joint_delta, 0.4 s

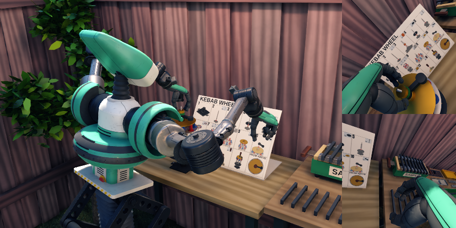R joints 78 114 -52 132 -90 66 -132, 390 -392 303, 5 16 -99, 94 -34 -1, 34, tips 15 22 124, 24 71 126, 6 71 126, -10 40 66, -22 39 59. L joints 149 41 -115 132 87 -65 81, 406 51 301, 0 -1 -100, -99 17 0, 34, tips 15 -22 124, 24 -72 125, 7 -72 125, -10 -40 66, -21 -40 59. Torso joints 228. Base. Camera -680 -1113 888, 62 70 -36, 74 -67 -5

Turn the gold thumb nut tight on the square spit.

R500499500500500500500499t500501500r500500500l501501499 L527286490377647279947501t500500500i500500500m500500500r500500500l500500500 B500500500
